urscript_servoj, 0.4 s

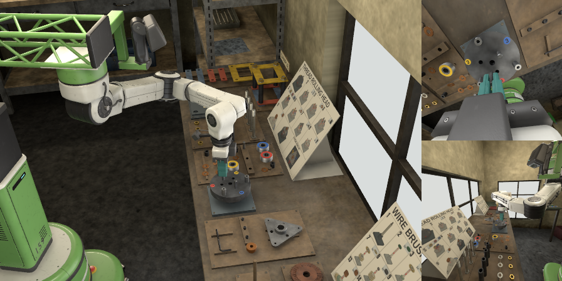R joints -72 72 90 113 -73 -97 -40, 708 96 923, 0 1 -100, 0 -100 -1, 8. Torso joints 428. Base. Camera 944 -1156 1962, -17 80 -58, 98 18 -5
servoj([-1.2616, 1.2610, 1.5623, 1.9735, -1.2815, -1.7010, -0.6916])
rq_move(232)
set_torso([0.428])
set_base([0.000, 0.000, 0.0000])

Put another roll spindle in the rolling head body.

servoj([-1.2414, 1.2506, 1.5697, 1.9928, -1.2748, -1.7030, -0.7321])
rq_move(254)
set_base([0.000, 0.000, -0.0004])
